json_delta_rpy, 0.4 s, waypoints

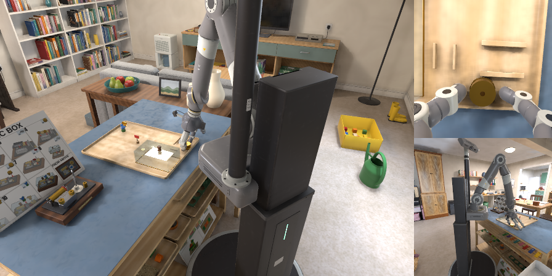R 449 58 832, 20 13 -97, 56 -83 0, 47, tips 0 -36 176, 30 125 157, 0 34 178, -30 124 157. Base. Camera -539 561 1566, 72 -45 -54, -53 -85 0

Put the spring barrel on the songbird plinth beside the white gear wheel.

{"arm": {"position": {"x": 0.0, "y": 0.0, "z": -2.0}, "rotation": {"roll": 0.1, "pitch": -0.1, "yaw": 0.0}, "thumb": {"thumb_x": 0.0, "thumb_y": -0.1, "thumb_z": -0.1}, "middle": {"middle_x": 0.0, "middle_y": 0.1, "middle_z": -0.1}, "ring": {"ring_x": 0.0, "ring_y": -0.8, "ring_z": 0.8}}, "base": {"forward": 0.0, "left": 0.1, "turn_left": 0.0}}
